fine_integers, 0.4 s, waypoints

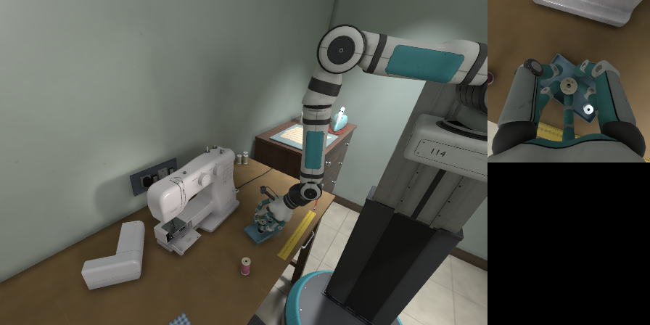R 243 -437 55, 21 -53 -82, -80 39 -46, 41, tips 0 -30 147, 27 -9 146, 13 18 148, -20 27 146, -21 -7 148. Camera 805 -138 676, -70 -51 -50, -62 78 7
24283,-43679,5518,14319,-25571,9077,4083,0,-2966,14670,2655,-862,14636,1309,1832,14840,-1959,2663,14649,-2076,-672,14802

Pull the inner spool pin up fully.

24262,-43633,5534,14243,-25661,9001,4809,0,-3495,14670,3278,-1094,14684,1694,2331,14791,-1945,2662,14653,-2671,-829,14754
